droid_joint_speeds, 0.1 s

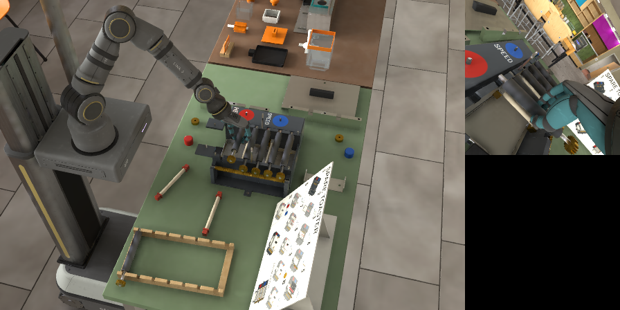R joints -59 34 -39 117 1 4 29, 494 148 127, 0 -6 -100, 100 0 0, 16, tips 13 24 104, 18 53 105, 4 53 105. Torso joints 588. Base. Camera 823 -992 1458, -19 61 -77, 96 26 -3

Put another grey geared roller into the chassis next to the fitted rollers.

[0.00, 0.00, 0.00, 0.00, 0.00, 0.00, 0.00, 0.98, 0.000, 0.000, 0.000, 0.000, 0.000, 0.000, 0.000, 0.000, 0.000, 0.000, 0.000, 0.000, 0.00]
